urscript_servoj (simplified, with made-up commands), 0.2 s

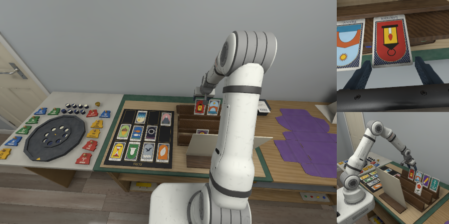R joints 7 35 105 5 17 -7, 670 -64 188, 39 -2 -92, 7 100 1, 79. Torso joints 594. Base. Head 0 48. Camera 3 150 803, 67 0 -74, 0 -100 0
servoj([0.1140, 0.6028, 1.8392, 0.0824, 0.2955, -0.1209])
rq_move(72)
set_torso([0.594])
set_base([0.000, 0.000, 0.0000])
set_head([-0.0014, 0.8376])

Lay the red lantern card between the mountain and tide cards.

rq_move(96)
set_base([0.000, 0.000, -0.0002])
set_head([0.0010, 0.8360])
